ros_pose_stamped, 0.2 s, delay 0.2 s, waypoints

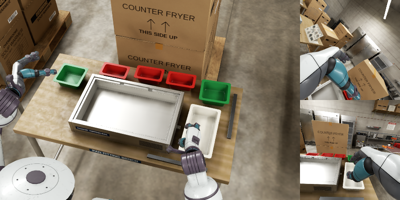R 543 -437 334, 38 35 -86, 90 -37 24, 48, tips 22 52 152, 30 121 155, 6 121 155. L 621 160 651, 75 -63 -20, -63 -77 8, 119, tips 21 13 152, 30 -130 154, 6 -130 154. Base. Camera -302 -448 1678, 61 11 -78, 16 -99 -2
right_pose: {position: {x: 0.5431, y: -0.4370, z: 0.3340}, orientation: {x: -0.784, y: -0.559, z: -0.267, w: 0.034}}
right_gripper: {position: 0.0484}
right_thumb: {thumb_x: 0.0220, thumb_y: 0.0523, thumb_z: 0.1519}
right_index: {index_x: 0.0299, index_y: 0.1208, index_z: 0.1547}
right_middle: {middle_x: 0.0058, middle_y: 0.1214, middle_z: 0.1545}
left_pose: {position: {x: 0.6208, y: 0.1596, z: 0.6509}, orientation: {x: 0.739, y: -0.237, z: 0.583, w: 0.241}}
left_gripper: {position: 0.1190}
left_thumb: {thumb_x: 0.0214, thumb_y: 0.0135, thumb_z: 0.1519}
left_index: {index_x: 0.0299, index_y: -0.1296, index_z: 0.1536}
left_middle: {middle_x: 0.0058, middle_y: -0.1301, middle_z: 0.1545}
base: {forward: 0.0000, left: 0.0000, turn_left: 0.000}

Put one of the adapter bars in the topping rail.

right_pose: {position: {x: 0.5518, y: -0.4209, z: 0.2307}, orientation: {x: -0.766, y: -0.625, z: -0.145, w: -0.025}}
right_gripper: {position: 0.0482}
right_thumb: {thumb_x: 0.0220, thumb_y: 0.0526, thumb_z: 0.1519}
right_index: {index_x: 0.0300, index_y: 0.1210, index_z: 0.1549}
right_middle: {middle_x: 0.0057, middle_y: 0.1212, middle_z: 0.1545}
left_pose: {position: {x: 0.6198, y: 0.1596, z: 0.6517}, orientation: {x: 0.739, y: -0.235, z: 0.584, w: 0.240}}
